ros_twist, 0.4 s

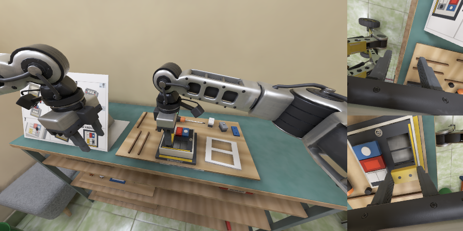R 400 73 899, 0 0 -100, -100 1 0, 43. L 309 286 943, 0 0 -100, 100 -1 0, 49. Base. Camera 125 14 1207, 78 13 -61, 17 -99 0

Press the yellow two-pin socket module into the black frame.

right_twist: {linear: {x: 0.000, y: 0.000, z: -0.025}, angular: {x: 0.00, y: 0.00, z: 0.00}}
right_gripper: {position: 0.033}
left_twist: {linear: {x: 0.000, y: 0.000, z: 0.000}, angular: {x: 0.00, y: 0.00, z: 0.00}}
left_gripper: {position: 0.049}
cmd_vel: {linear: {x: 0.000, y: 0.000}, angular: {z: 0.000}}
